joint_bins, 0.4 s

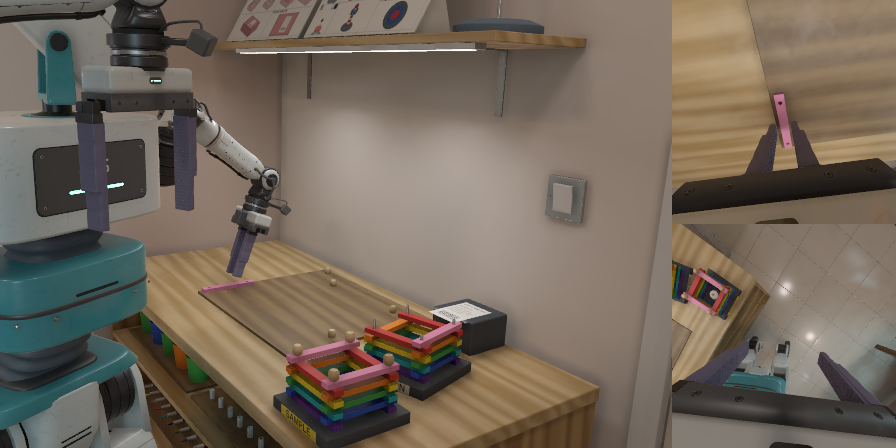R joints 137 31 -100 101 -47 98 -110, 356 -110 405, 0 0 -100, 0 -100 0, 128. L joints 70 130 -119 73 -62 74 -7, -102 652 53, -15 -31 -94, 89 -45 0, 27. Torso joints 385. Base. Camera 925 -667 572, -47 85 -23, 87 49 3

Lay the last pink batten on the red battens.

128 128 128 128 128 128 128 255 136 122 115 124 128 120 130 54 128 128 128 128
